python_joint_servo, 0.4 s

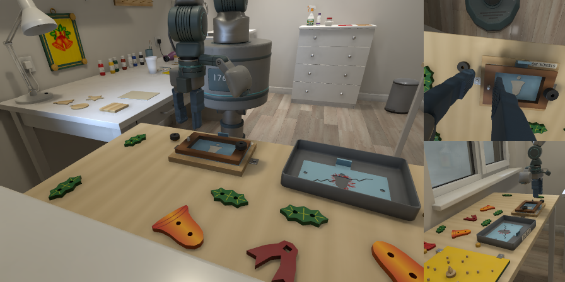R joints 0 48 108 0 24 20, 544 -3 75, -1 0 -100, 33 94 -1, 39. Torso joints 252. Base. Camera 1124 205 340, -85 -24 -47, -25 97 -3
arm.servo_j([0.005, 0.832, 1.894, -0.009, 0.426, 0.340])
arm.gripper.move(0.039)
torso.move(0.252)
base.move(0.000, 0.000, 0.000)

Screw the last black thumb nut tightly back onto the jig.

arm.servo_j([0.125, 0.856, 1.944, -0.023, 0.357, -0.074])
